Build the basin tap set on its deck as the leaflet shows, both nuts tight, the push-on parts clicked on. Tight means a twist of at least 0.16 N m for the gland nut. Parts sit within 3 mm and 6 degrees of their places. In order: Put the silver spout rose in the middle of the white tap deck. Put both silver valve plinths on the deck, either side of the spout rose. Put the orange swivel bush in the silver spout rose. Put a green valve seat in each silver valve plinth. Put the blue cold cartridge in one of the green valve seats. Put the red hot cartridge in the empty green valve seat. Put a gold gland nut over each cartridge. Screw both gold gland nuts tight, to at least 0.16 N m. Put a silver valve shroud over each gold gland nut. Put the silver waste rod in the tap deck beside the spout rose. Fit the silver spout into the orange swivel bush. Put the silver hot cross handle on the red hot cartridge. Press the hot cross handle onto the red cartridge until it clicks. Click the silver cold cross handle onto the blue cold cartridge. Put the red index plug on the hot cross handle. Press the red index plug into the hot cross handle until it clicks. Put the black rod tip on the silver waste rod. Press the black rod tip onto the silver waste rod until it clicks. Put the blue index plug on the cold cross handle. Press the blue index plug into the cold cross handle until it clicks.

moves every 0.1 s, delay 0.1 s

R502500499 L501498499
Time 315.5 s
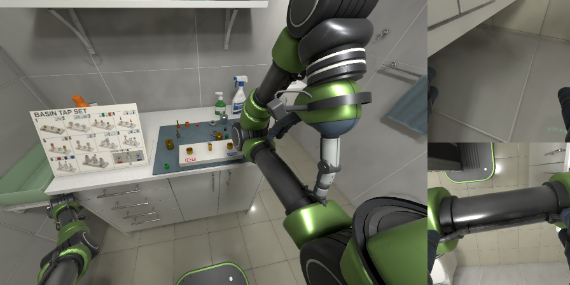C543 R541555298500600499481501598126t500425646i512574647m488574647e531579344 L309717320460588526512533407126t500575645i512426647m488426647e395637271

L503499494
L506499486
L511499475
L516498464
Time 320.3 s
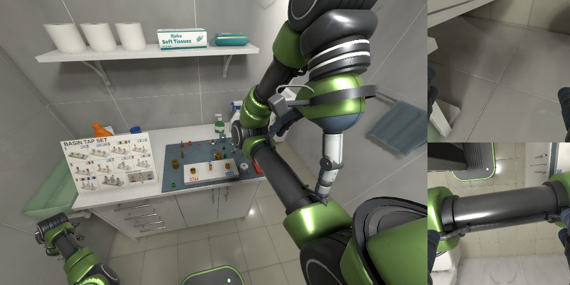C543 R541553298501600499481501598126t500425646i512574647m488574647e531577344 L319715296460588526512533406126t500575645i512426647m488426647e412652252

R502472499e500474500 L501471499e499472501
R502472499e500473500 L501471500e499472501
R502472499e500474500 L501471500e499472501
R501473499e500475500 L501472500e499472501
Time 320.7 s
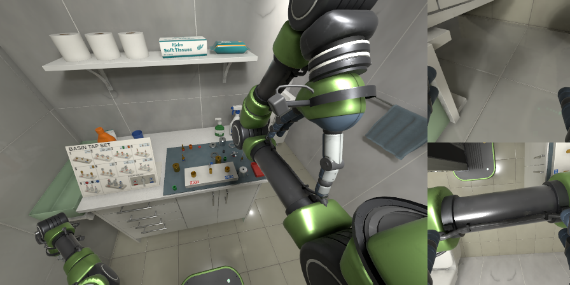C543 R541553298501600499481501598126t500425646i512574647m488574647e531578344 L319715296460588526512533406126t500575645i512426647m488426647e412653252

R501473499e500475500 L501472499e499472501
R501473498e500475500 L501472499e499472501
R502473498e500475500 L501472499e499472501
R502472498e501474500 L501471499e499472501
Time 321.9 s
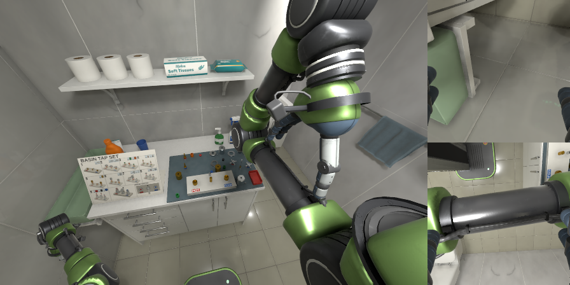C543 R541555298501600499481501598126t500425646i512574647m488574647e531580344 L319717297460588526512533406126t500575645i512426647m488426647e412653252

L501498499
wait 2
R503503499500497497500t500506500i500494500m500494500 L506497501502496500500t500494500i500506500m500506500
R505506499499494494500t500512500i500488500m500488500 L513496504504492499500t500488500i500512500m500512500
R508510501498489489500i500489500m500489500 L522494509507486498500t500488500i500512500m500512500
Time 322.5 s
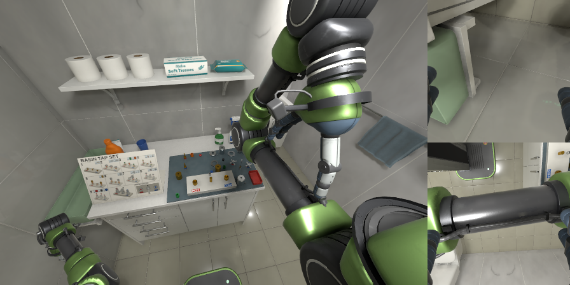C543 R541555298501600499480501598126t500426646i512572647m488572647e531580344 L319717297460588526513534407126t500574646i512427647m488427647e412653252

R510513502497485485500t500511499i500490499m500490499 L529493511509482497500t500489500i500511500m500511500
R511515505497483482500t500511499i500489499m500489499 L533493513511479496500t500489500i500511500m500511500
R511515507498482481500t500511500i500489500m500489500 L534493514511478496500t500489500i500511500m500511500
R511514510498482481500t500512500i500488500m500488500 L535493514512477496500t500489500i500511500m500511500
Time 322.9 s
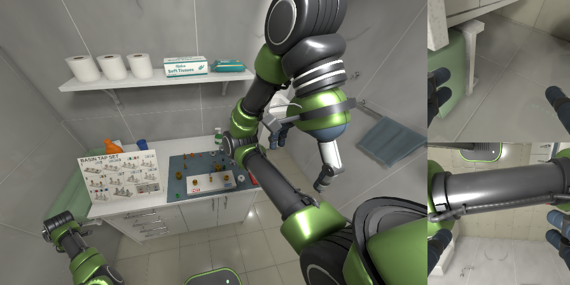C543 R544559300518598498465509593096t500443645i512556646m488556646e519589338 L328715300457586526533542415096t500557646i512444647m488444647e418655251

R510514513499482482500t500506501i500496501m500496501 L535492515512477496500t500490500i500510500m500510500
R509514516499482482500t500521499i500484500m500484500 L535492514512477496500t500489500i500508500m500508500
R507514519499482482500t500504500i500496500m500496500 L535491515511477496500t500499500i500502500m500502500
R506514521499481481500t500518498i500485499m500485499 L535491514511477496500t500492499i500507499m500507499
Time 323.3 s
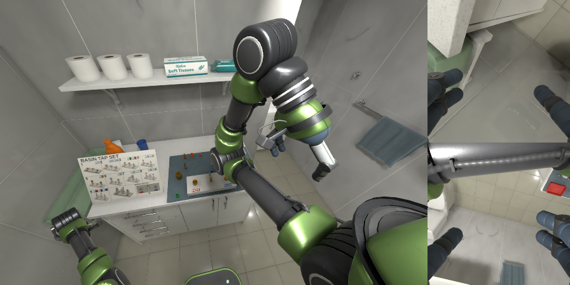C543 R548564304538593502450519585068t500458646i512543647m488543647e511601330 L339713305454585526554550432072t500545646i512455647m488455647e424657249

R504514522499481481500t500494500i500502500m500502500 L536490514511477496500t500501500i500501500m500501500
R502514523499481481500i500503500m500503500 L535489514510477495500
R501514524500482482500 L536488514510477494500t500503500i500498500m500498500
R500514526500482482500t500496500 L536487514510477494500
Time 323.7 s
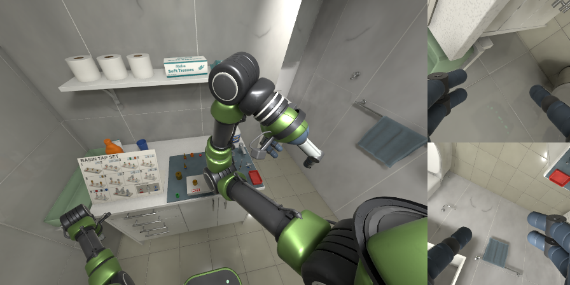C543 R549568312555583510439532573068t500457646i512542647m488542647e506615319 L350710310451584523571554455070t500544646i512457647m488457647e429659247

R499515527500482482500 L536486514509477493500
R497516528499481482500 L536484513509477493500
R496517529499481481500 L536482513508477492500
R495518530500481481500 L537481512508477491500
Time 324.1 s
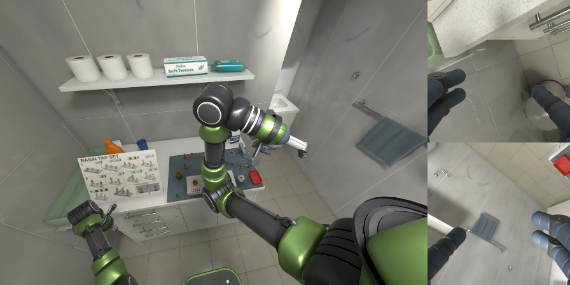C543 R548573321567571521433545559071t500455646i512543647m488543647e507628309 L361706315452585519583552480072t500545646i512456646m488456646e432660245

R494520530500482481500 L537480512507477490500
R494521531500482481500 L537479512507478490500
R494522531499482481500 L536477512506478489500
R494523532499482481500 L537476512505478489500
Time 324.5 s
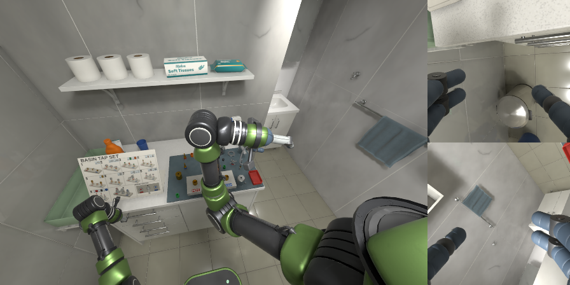C543 R546578330575558534434558547071t500455646i512543647m488543647e511637300 L371701318456588515590544503072t500545646i512456646m488456646e434660244

R495524532499482481500 L537474511504477488500
R496526533499483481500 L537472511504478487500
R497527533499483481500 L537471510503478487500
R498528533499482481500 L536469510503478486500
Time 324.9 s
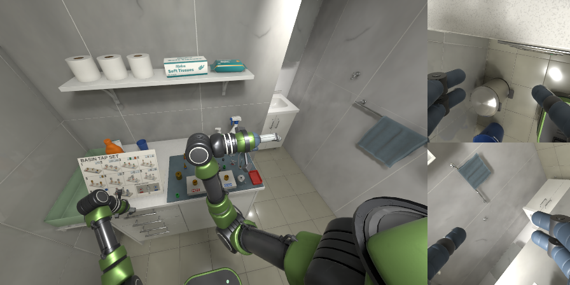C543 R544585341577542548440572534071t500455646i512543647m488543647e520648288 L382693322464593509591532527072t500545646i512456646m488456646e435660245

R499529533499482481500 L536468509502478486500
R501530533499482481500 L535466509501479485500
R502531533499482481500 L535464508501479484500
R503531533498481482500 L535463508500480484500
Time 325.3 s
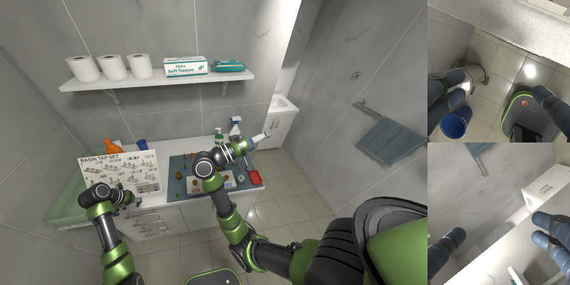C543 R543594353574526562451584522071t500455646i512543647m488543647e532656277 L394683325477597505585518549072t500545646i512456646m488456646e435660247

R503532533498480482500 L534463507499480484500
R504531532497480483500 L529467505499483486500
R504532531497480483500 L524474503499486489500
R504531530496479484500 L515483501499491493500
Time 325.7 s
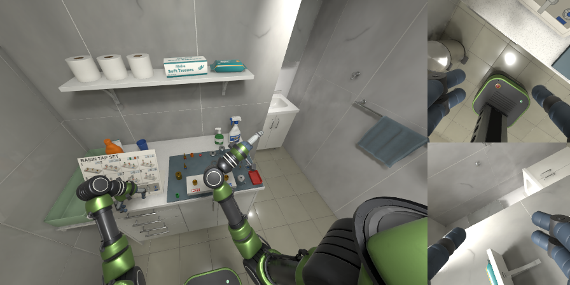C543 R544605366562513577468594510071t500455646i512543647m488543647e546661263 L405671328495600501573503568072t500545646i512456646m488456646e433659252

R504531529495478485500
R502531527494478486500
R501530526493478487500 L501499499500500499500
R499529523492478488500
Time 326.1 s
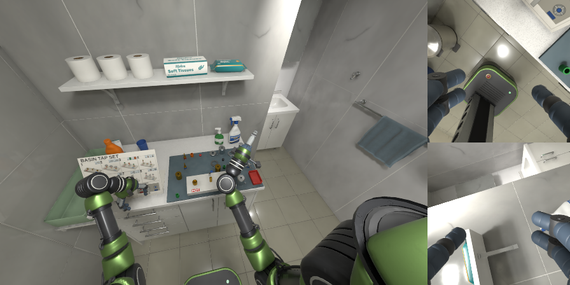C543 R544615376544508589483599499071t500455646i512543647m488543647e552661254 L408668329499600500569501572072t500545646i512456646m488456646e432658253

R498527521492478489500
R497527519491478489500
R496526517490478489500
R495526514488478490500
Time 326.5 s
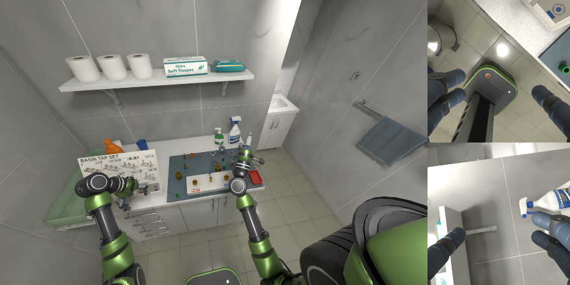C543 R543623382526512596495599489071t500455646i512543647m488543647e554661249 L408668329500600500569500572072t500545646i512456646m488456646e432658253

R494525512488479490500
R494524509487479490500
R494523507487480490500
R494523504486480490500
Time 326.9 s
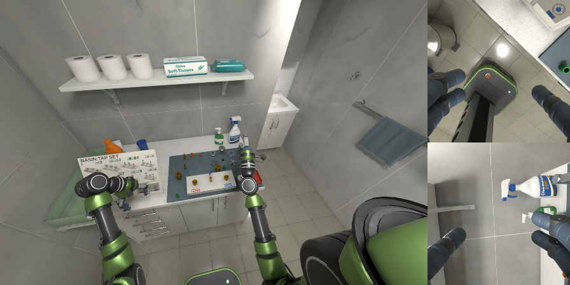C543 R540633387503524597512596475071t500455646i512543647m488543647e553661248 L408668329500600500569500572072t500545646i512456646m488456646e432658253

R495522502485481490500
R496522499484481489500
R497522497483482489500
R498522494483483489500
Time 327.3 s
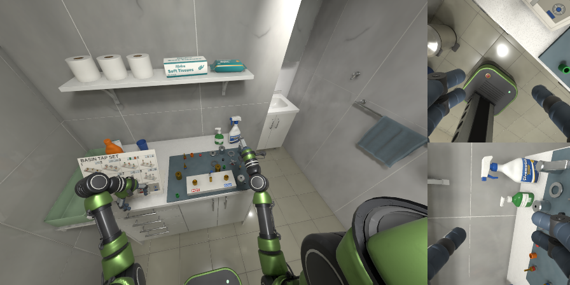C543 R538639388488538592527590466071t500455646i512543647m488543647e553661249 L408668329500600500569500572072t500545646i512456646m488456646e432658253

R500522492482484489500
R501521489482485489500
R502520487482485488500
R503519485481485488500
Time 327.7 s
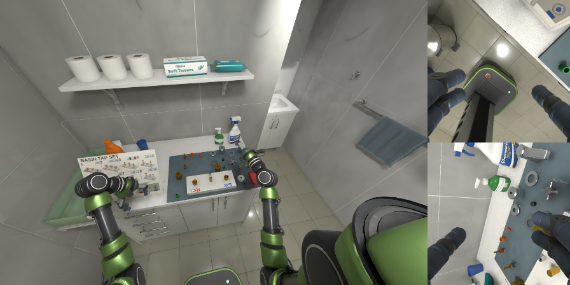C543 R537648385477559578546577456071t500455646i512543647m488544647e553661255 L408668329500600500569500572072t500545646i512456646m488456646e432658253

R504518484481486488500
R505517483481487488500
R505516482481487487500
R505515481480487487500
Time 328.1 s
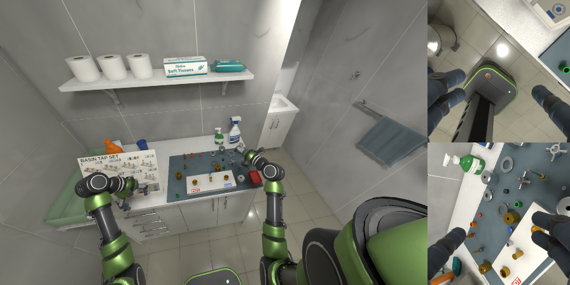C543 R538654380476576560563560450071t500455646i512544647m488544647e554661262 L408668329500600500569500572072t500545646i512456646m488456646e432658252

R505514480480488487500
R504513479480488487500
R503512479480489487500
R500511479479489487500
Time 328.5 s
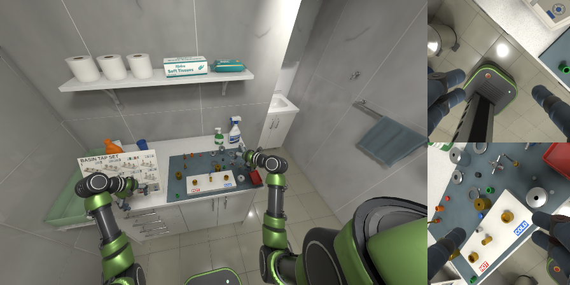C543 R540659374481590539577539449071t500455646i512544647m488544647e555660270 L408668328500600500569500572072t500545646i512456646m488456646e432658252

R498509479479489487500
R494508480479489487500
R491508481480489488500
R490507484483491490500
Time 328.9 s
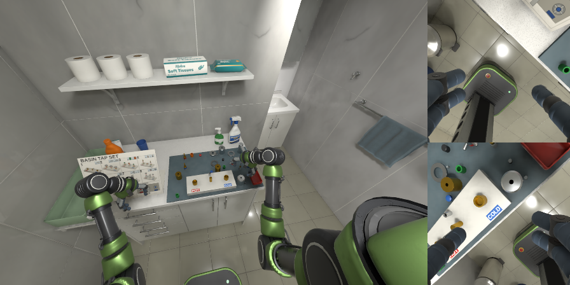C543 R539663367491598516587516453071t500455646i512544647m488544647e554658279 L408668328500600500569500572072t500545646i512456646m488456646e432658252

R491505487487493492500
R494503491492495495500
hold
R500500497498499499500
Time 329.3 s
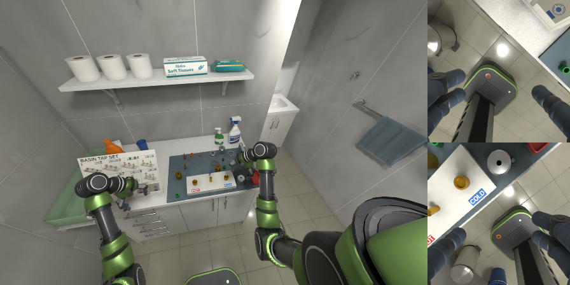C543 R537664363499600503591502458071t500455646i512544647m488544647e553657282 L408668328500600500569500572072t500545646i512456646m488456646e432658252

hold
hold
hold
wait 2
R500499498 L500500499
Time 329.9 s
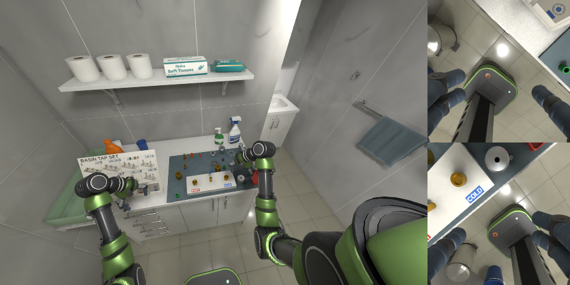C543 R537665362500600501591501459071t500455646i512544647m488544647e553656283 L408668328500600500569500572072t500545646i512456646m488456646e432658252

hold
hold
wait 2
B505496500
B514488499
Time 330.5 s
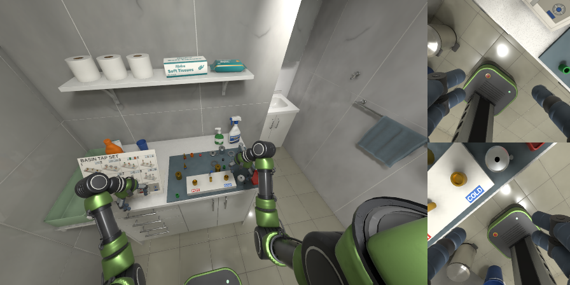C543 R537665362500600501591501459071t500455646i512544647m488544647e553656283 L408668328500600500569500572072t500545646i512456646m488456646e433658253

B524479499
B533471498
B541465498
L503500503 B547460497
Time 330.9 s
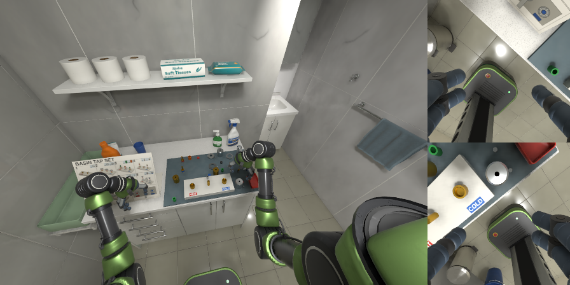C543 R537664363500600501591501459071t500455646i512544647m488544647e556657288 L409668330500600500569500572072t500545646i512456646m488456646e435658257

B550457497
B551456497
B550457498
B547460498
